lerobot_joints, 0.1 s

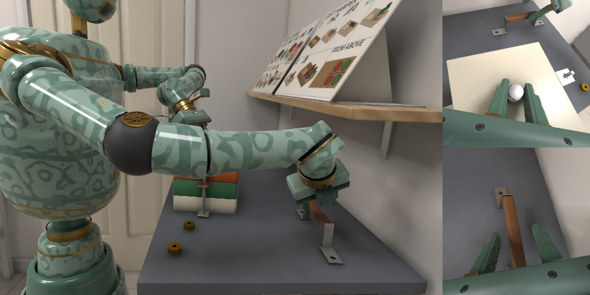R joints 73 36 -59 55 117 -73 -69, 678 -246 84, 36 56 -75, 91 -4 41, 50. L joints 104 20 -103 128 64 -80 107, 433 -47 165, 57 -44 -69, -61 -79 0, 23. Torso joints 324. Base. Camera 415 -803 335, 6 97 -22, 100 -6 4
{"right_j1.pos": 73.3, "right_j2.pos": 36.0, "right_j3.pos": -59.4, "right_j4.pos": 55.5, "right_j5.pos": 116.6, "right_j6.pos": -73.4, "right_j7.pos": -68.5, "right_grip.pos": 45, "left_j1.pos": 103.7, "left_j2.pos": 20.1, "left_j3.pos": -102.5, "left_j4.pos": 127.8, "left_j5.pos": 63.7, "left_j6.pos": -79.8, "left_j7.pos": 107.2, "left_grip.pos": 21, "t1.pos": 323.5, "forward.pos": 0.0, "left.pos": 0.0, "turn_left.pos": 0.0}

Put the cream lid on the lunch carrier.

{"right_j1.pos": 73.3, "right_j2.pos": 36.1, "right_j3.pos": -59.4, "right_j4.pos": 55.5, "right_j5.pos": 116.6, "right_j6.pos": -73.4, "right_j7.pos": -68.5, "right_grip.pos": 45, "left_j1.pos": 102.9, "left_j2.pos": 20.0, "left_j3.pos": -102.9, "left_j4.pos": 127.8, "left_j5.pos": 62.7, "left_j6.pos": -80.0, "left_j7.pos": 107.5, "left_grip.pos": 0, "t1.pos": 323.6, "forward.pos": 0.0, "left.pos": -0.1, "turn_left.pos": 0.0}
